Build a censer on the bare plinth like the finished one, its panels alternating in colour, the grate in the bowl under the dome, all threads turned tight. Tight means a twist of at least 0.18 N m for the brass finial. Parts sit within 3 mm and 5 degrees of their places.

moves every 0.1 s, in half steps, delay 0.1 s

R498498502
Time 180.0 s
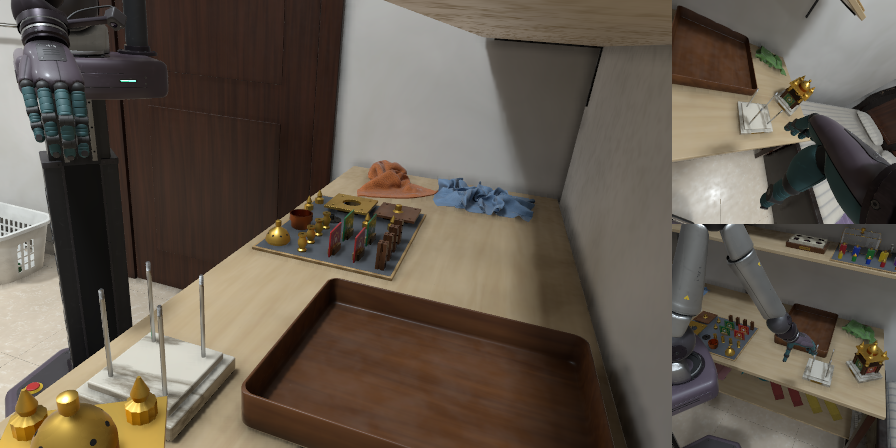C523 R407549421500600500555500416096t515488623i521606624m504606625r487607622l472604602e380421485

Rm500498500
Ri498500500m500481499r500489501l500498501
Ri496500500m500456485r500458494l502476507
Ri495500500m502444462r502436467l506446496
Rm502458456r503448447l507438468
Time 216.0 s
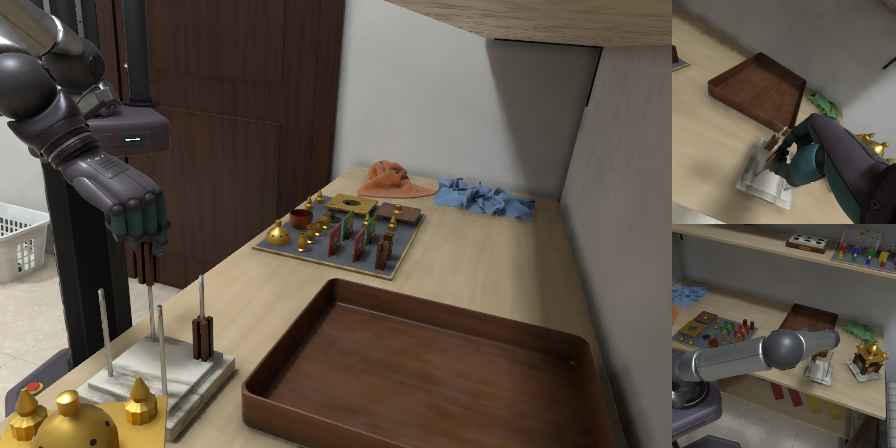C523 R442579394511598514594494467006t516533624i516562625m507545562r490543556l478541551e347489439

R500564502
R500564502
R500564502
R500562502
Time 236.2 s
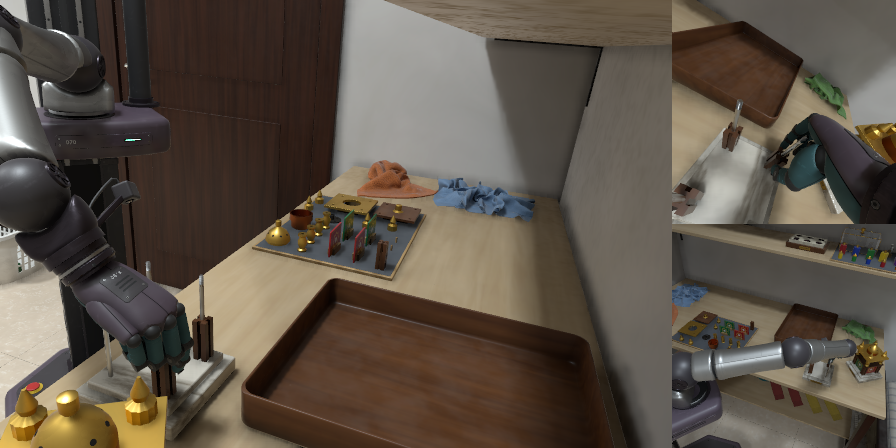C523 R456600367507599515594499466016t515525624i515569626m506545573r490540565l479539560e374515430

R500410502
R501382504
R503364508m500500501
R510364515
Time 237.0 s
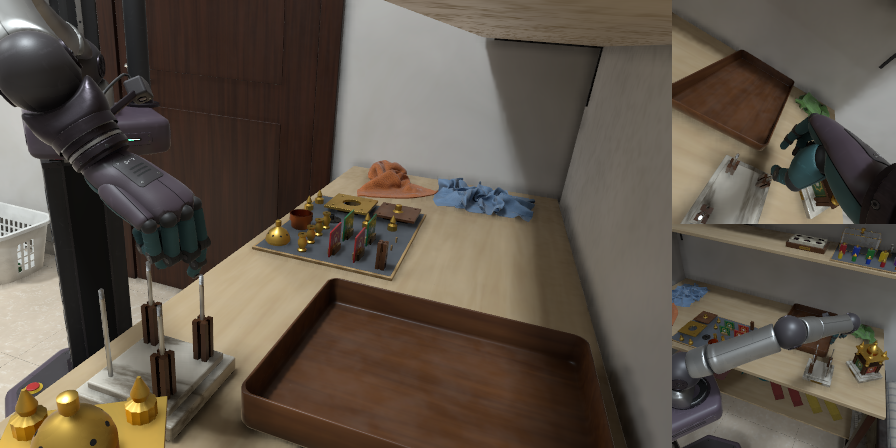C523 R462569373507599515594499466016t515525624i515568626m506544574r490540565l479539560e374496436

R594518608
R595526610t500499500
R593526612
R589526612500498500500
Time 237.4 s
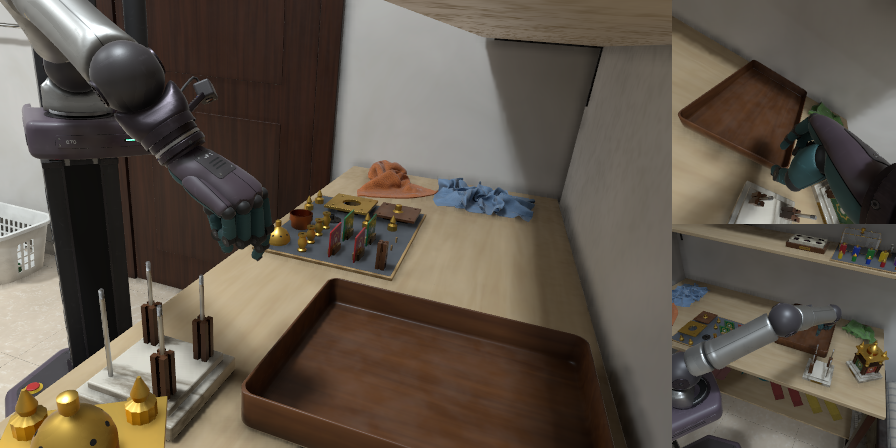C523 R479572393507598516594499466016t515525624i515568626m506544574r490540565l479539560e383490441

R587526615
R585526615i500501500
R584528619
R580528620
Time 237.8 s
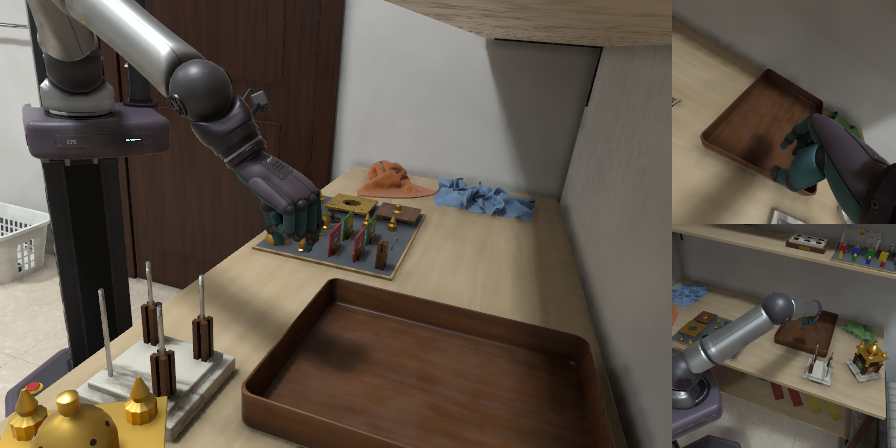C523 R494577412506598516594499467017t515525624i515569626m506544574r490540565l479539560e394487447

R578526622500498500500
R576526622
R574526623
R573526625500500500500
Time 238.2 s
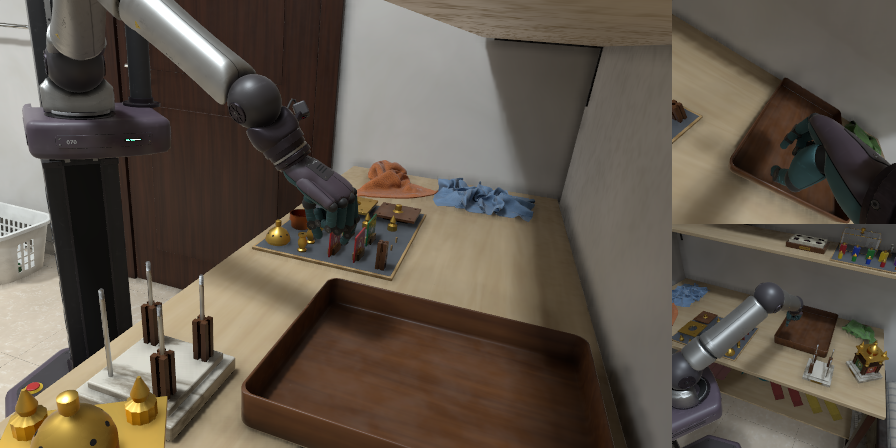C523 R505581429506598516595500468017t515525624i515569626m506544574r490540565l479539560e403486453

R569526625
R567526628
R565526628
R563526628500500500500
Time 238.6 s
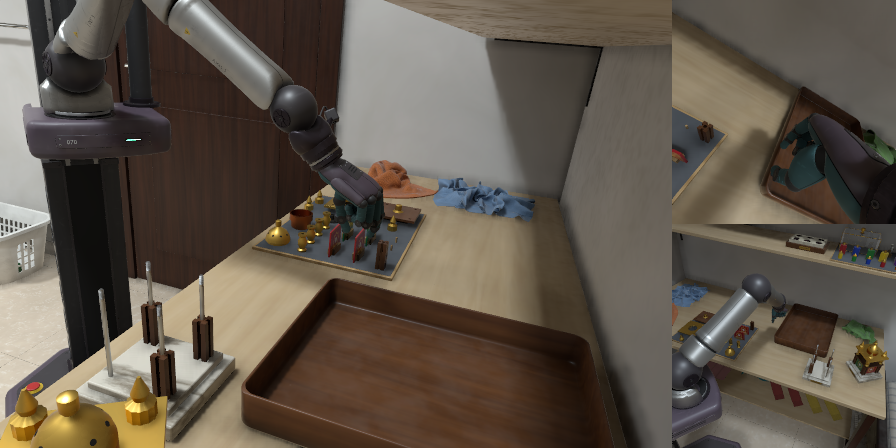C523 R517586450506598516595500468017t515525624i515569626m506544574r490540565l479539560e415485464

R561526631
R559526629
R551530618
R543534599
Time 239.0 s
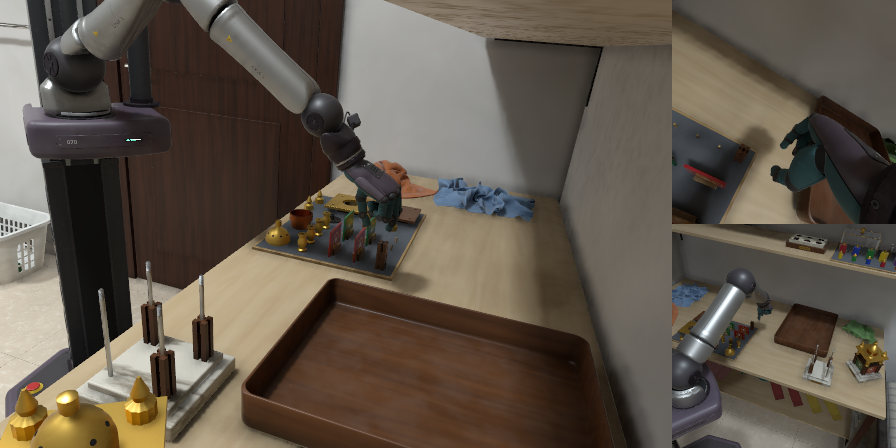C523 R528591471505598517595500468017t515525624i515569626m506544574r490540565l479539560e427486479

R528540567
R513544536
R502532514
hold
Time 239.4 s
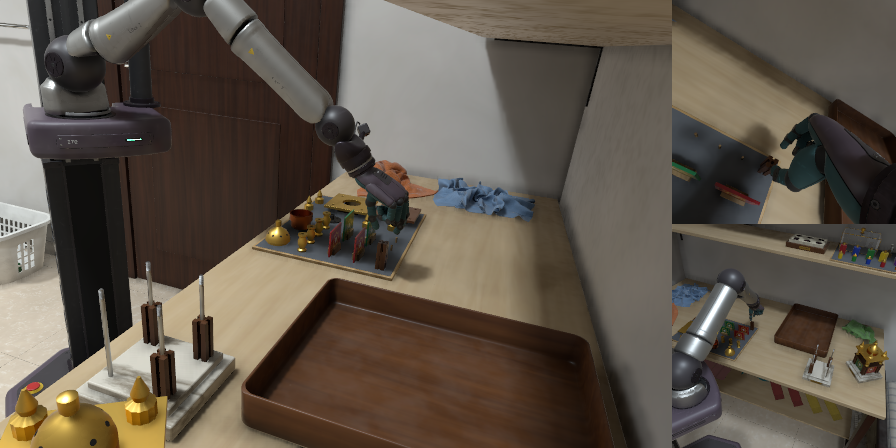C523 R533598482505598516595500468017t515525624i515569626m506544574r490540565l479539560e435492489

hold
hold
R498498500
hold
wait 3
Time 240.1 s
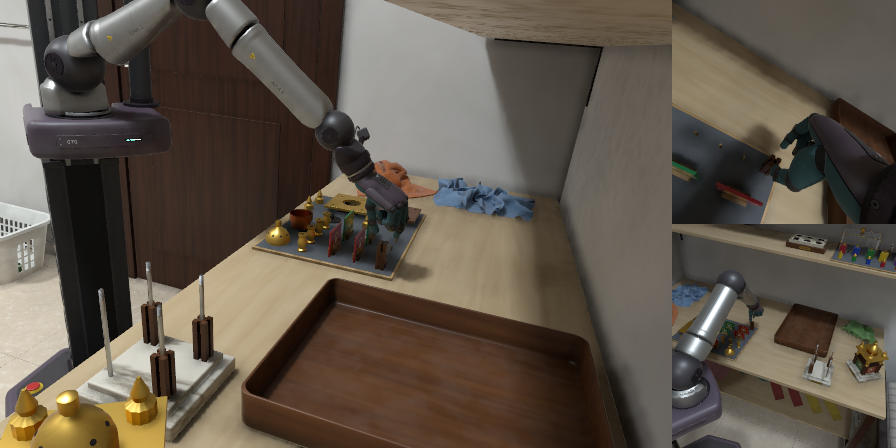C523 R533599482505598516595500468017t515525624i515569626m506544574r490540565l479539560e435492489

hold
hold
hold
R496498499
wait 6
R498508502
R498518502500498500500
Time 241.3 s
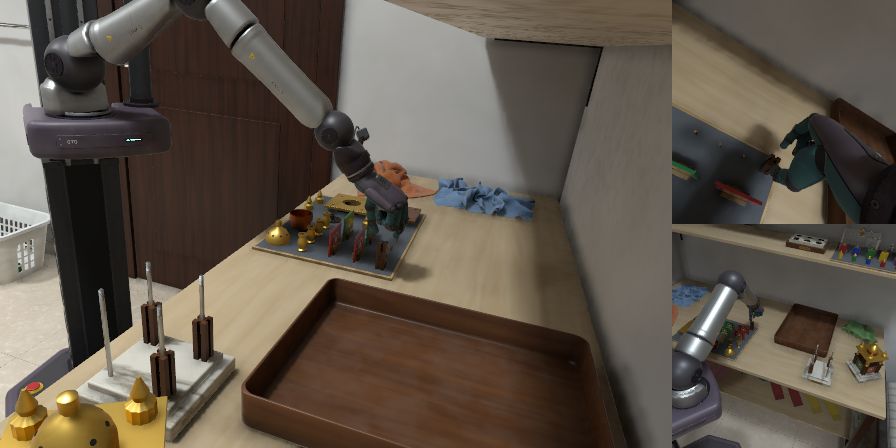C523 R533599482506598516595500468017t515525624i515569626m506544574r490540565l479539560e435492489

R496528503
R496532501
R496532501
R498528500
